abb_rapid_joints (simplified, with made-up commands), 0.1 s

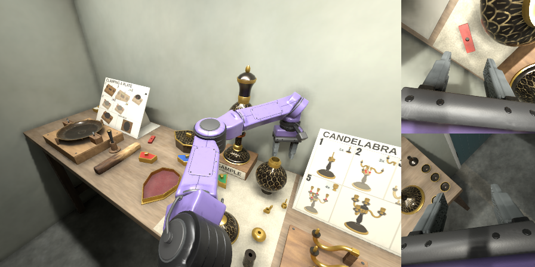R joints 122 67 92 112 60 93 9, 544 -257 326, 70 14 -71, 20 -98 0, 70. L joints 133 78 50 67 61 117 -158, 461 622 118, 2 -7 -100, -97 25 -4, 53. Torso joints 634. Base. Head 83 31. Camera 61 89 573, 10 85 -52, 99 -12 0
T_ROB_R: MoveAbsJ [122.2,66.8,92.3,111.9,59.8,93.1,8.5], v10, fine, tool0;
T_ROB_R: g_MoveTo 70.3;
T_ROB_L: MoveAbsJ [133.3,78.3,49.8,66.5,61.2,117.1,-157.7], v10, fine, tool0;
T_ROB_L: g_MoveTo 53.3;
Set_torso [633.8];
Set_base [0.0,0.0,0.0];
Set_head [83.0,31.5];

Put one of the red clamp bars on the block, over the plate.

T_ROB_L: MoveAbsJ [128.9,79.9,49.7,68.1,65.2,109.9,-153.9], v200, fine, tool0;
Set_base [0.1,0.0,0.0];
